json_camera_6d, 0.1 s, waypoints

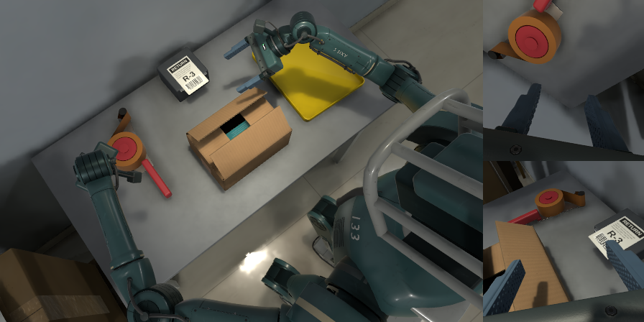R -16 -237 1076, -80 42 43, -32 -90 29, 96. L -352 17 1006, -28 2 96, -45 88 -14, 52. Base. Camera 1906, -1 -32 -95
{"right": {"position": [-0.016, -0.237, 1.076], "rotation": [-0.511, -0.095, -0.854, -0.321, -0.901, 0.292], "gripper": 0.096}, "left": {"position": [-0.352, 0.017, 1.006], "rotation": [0.850, 0.469, 0.239, -0.446, 0.883, -0.144], "gripper": 0.052}, "base": [0.000, 0.000, 0.000]}

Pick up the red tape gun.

{"right": {"position": [-0.016, -0.237, 1.076], "rotation": [-0.511, -0.091, -0.855, -0.329, -0.898, 0.292], "gripper": 0.096}, "left": {"position": [-0.377, 0.042, 1.070], "rotation": [0.662, 0.670, 0.336, -0.625, 0.741, -0.247], "gripper": 0.052}, "base": [0.001, 0.000, 0.000]}
